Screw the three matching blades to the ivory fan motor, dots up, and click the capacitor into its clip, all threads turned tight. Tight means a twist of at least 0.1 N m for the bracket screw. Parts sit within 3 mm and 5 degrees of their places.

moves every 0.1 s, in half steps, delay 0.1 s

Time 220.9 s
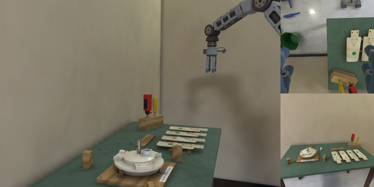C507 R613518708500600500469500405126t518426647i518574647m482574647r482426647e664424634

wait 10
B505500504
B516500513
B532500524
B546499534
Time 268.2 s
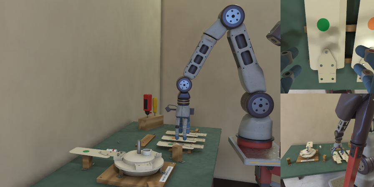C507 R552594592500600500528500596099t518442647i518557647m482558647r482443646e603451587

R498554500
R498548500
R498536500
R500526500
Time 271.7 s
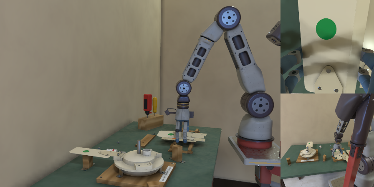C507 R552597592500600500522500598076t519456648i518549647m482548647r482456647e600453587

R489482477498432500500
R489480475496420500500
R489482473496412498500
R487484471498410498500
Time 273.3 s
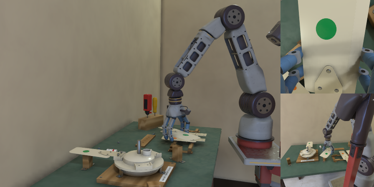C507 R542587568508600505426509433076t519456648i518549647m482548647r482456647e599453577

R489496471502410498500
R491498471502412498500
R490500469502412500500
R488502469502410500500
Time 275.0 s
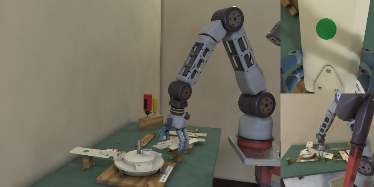C507 R535595553491599511569514429076t519456648i518549647m482548647r482456647e594457566

R479508478
R477510475
R482512480
R491512491
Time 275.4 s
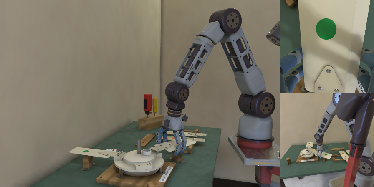C507 R531596549492599511569514429076t519456648i518549647m482548647r482456647e590459564

R496512496
R500508498
hold
hold
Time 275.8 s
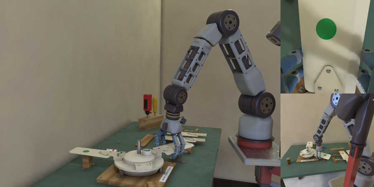C507 R530599548492599511569514429076t519456648i518549647m482548647r482456647e588461562

hold
Rt500503500i500497500m500498500r500501500
Rt500501500i500500501m500500501r500500501
Rt500499500i500501500m500501500r500499500
Rr500499500
Rt500499500i500501500m500501500r500499500
Rt500499500m500501500r500498500
Rt500494500i500505500m500505500r500495500
Rt500488499i500508499m500509499r500489499
Rt500487499i500511499m500511499r500487499
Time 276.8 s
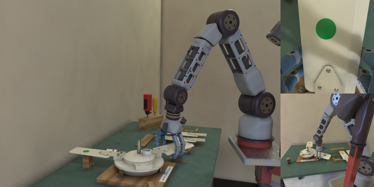C507 R530599548491599511569514429083t519453648i518552647m482551647r482453648e588461562

Rt500488499i500511500m500512500r500486500
Rt500491499i500509500m500509500r500490500
Ri500504500m500504500
Ri500500499
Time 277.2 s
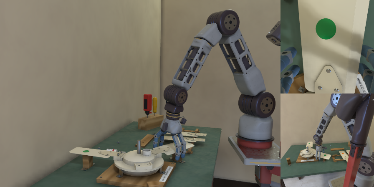C507 R530599548491599511569514429112t519437647i518565647m482566647r482437647e588461562

Ri500499500m500499500
hold
hold
R500498500
R500490500
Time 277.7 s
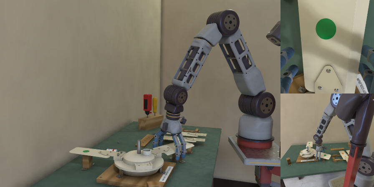C507 R530599548491599511569514429115t519434646i518566647m482565647r482435647e588461562

R500476500
R500458500
R500452500
R500460502500500498500
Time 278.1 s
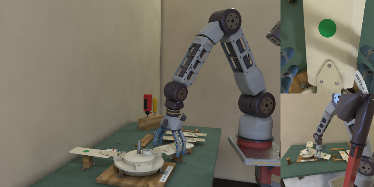C507 R530594548491599511569514429115t519434646i518566647m482565647r482435647e591458564

R500474502
hold
hold
hold
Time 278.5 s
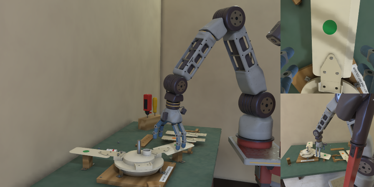C507 R530587548492599511569513429115t519434646i518566647m482565647r482435647e595456566

hold
R489500511500508500500t500502500i500498500r500500499
R477502525498516500500t500506500i500495500m500496499r500504499
R459506547498530498500t500509500i500492500m500492500r500507500
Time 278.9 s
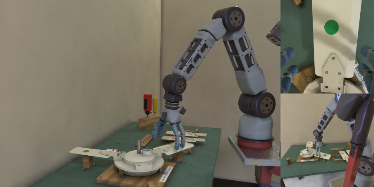C507 R529588549493599511566513426113t519436646i518565647m482565647r482436647e595456566

R443508565498542498500t500510500i500490500m500490500r500510500
R432510576496548498500t500508500i500489500m500490500r500511500
R429510581496552500500t500506500i500489500m500489500r500511500
R427510585496554500500t500505500i500489498m500489499r500511499
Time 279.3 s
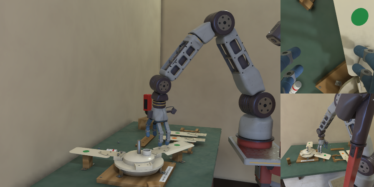C507 R517589563497599510541510409090t519447646i518553647m482554647r482447647e586460571

R427510585496552500500t500505500i500489494m500488495r500511495
R427510583498552500500t500506500i500488490m500488490r500511490
R427510583498554500500t500507497i500489487m500489487r500511487
R427510583496554502500t500508494i500490490m500490489r500510489
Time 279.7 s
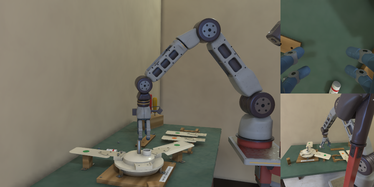C507 R501592581501600508502508400067t519454646i518537639m482537640r482462639e574467579

R427510585496552502500t500509491i500490494m500491494r500510494
R429510583496552502500t500509488i500490497m500490497r500510497
R429510583496552502500t500510490i500490499m500491499r500510499
R429508583498552504500t500509494i500495500r500506500
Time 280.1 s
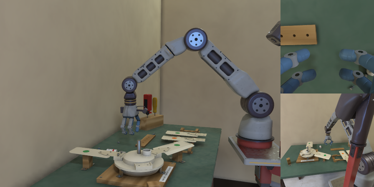C507 R486594600503600503463504407043t518466635i518525631m482526631r482475631e563477589

R429510583498552504500t500507498i500495500m500495500r500505500
R433510578498550504500t500506499m500496500r500503500
R438510572498546504500t500505500
R452506554498536502500t500506500
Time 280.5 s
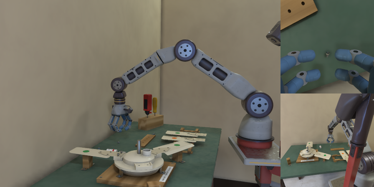C507 R471596617501600501431502428028t518475631i518519631m482520631r482481631e554489599

R470504536498522502500t500505500
R486502516500510502500t500501499i500497499m500497499r500503499
Rt500501500i500500501m500500499r500501500
R500500500t500501500i500501500m500501500
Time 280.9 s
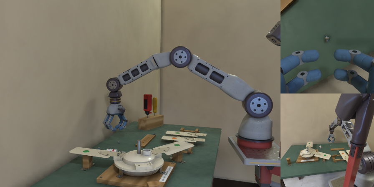C507 R465596623501600500421500439022t518480630i518518630m482518630r482482630e550497604

Ri500501500m500501500r500499500
hold
hold
R504508496500502500500
R509516489
